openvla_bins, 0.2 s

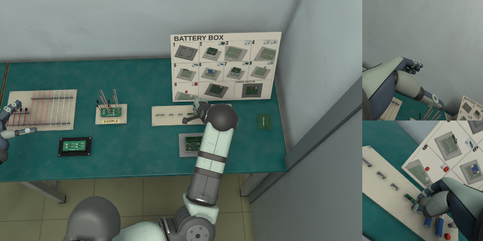R 57 -34 1382, -18 40 90, -4 -92 40, 8, tips 12 25 104, 13 54 105, 6 37 62, -8 34 55. L -457 -11 976, 80 -51 33, 58 79 -20, 81, tips 13 10 103, 18 -89 104, 3 -89 105, -11 -90 102. Base. Camera 1279, 0 -40 -92

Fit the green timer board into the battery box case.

128 128 129 128 128 128 24 128 128 128 128 128 128 128 128 128 128 128 128 128 128 128 128 128 128 255 128 128 128 128 128 128 128 128 128 128 128 128 128 128 128
